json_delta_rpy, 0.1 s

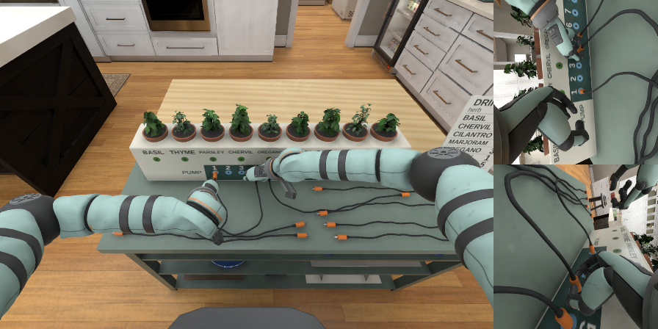R 558 -28 824, 48 -1 -88, 2 100 0, 2, tips 13 28 90, 16 48 92, 5 38 53. L 444 133 897, 29 58 -77, -89 45 0, 8, tips 14 -25 90, 15 -54 91, 5 -37 62. Base. Head 0 45. Camera 118 0 1411, 65 0 -76, 0 -100 0

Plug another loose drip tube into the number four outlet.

{"right": {"position": {"x": 1.5, "y": 0.1, "z": 0.2}, "grip": 0.00}}
